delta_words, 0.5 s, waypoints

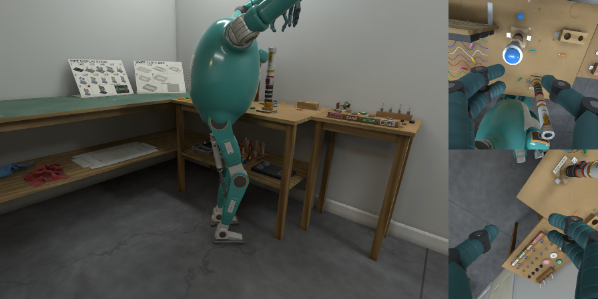R 334 -185 1411, 0 100 -1, 2 1 100, 60, tips 0 -39 145, 12 38 147, -12 38 147. L 356 -206 1918, 0 100 0, 82 0 -57, 43, tips 0 30 146, 12 -30 146, -12 -29 147. Base. Camera 1074, 1 32 95, 100 -3 0

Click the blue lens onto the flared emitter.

R away 1 tipaway 0 open 1t500500500i500500500m500500500 L right 7 down 49 away 68 tipnear 1 cw 11 tipleft 1 close 1t500500500i500501500m500500500 B500500500
